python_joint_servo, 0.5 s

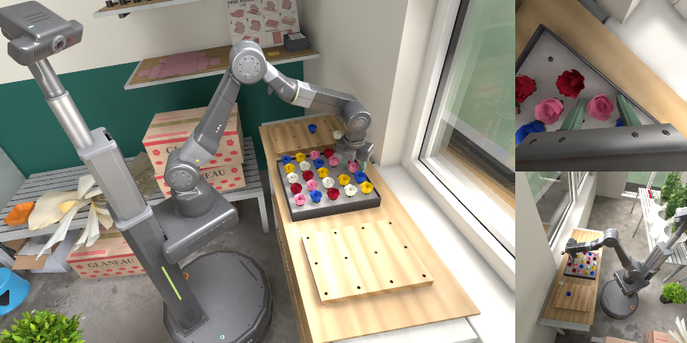R joints 31 47 67 6 61 -49, 554 -351 66, 11 3 -99, 26 -97 0, 52. Torso joints 456. Base. Camera -156 -852 751, 41 67 -62, 79 -60 -12
arm.servo_j([0.541, 0.816, 1.176, 0.096, 1.069, -0.847])
arm.gripper.move(0.052)
torso.move(0.456)
base.move(0.000, 0.000, 0.000)

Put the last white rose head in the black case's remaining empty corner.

arm.servo_j([0.511, 0.758, 1.127, 0.089, 1.172, -0.806])
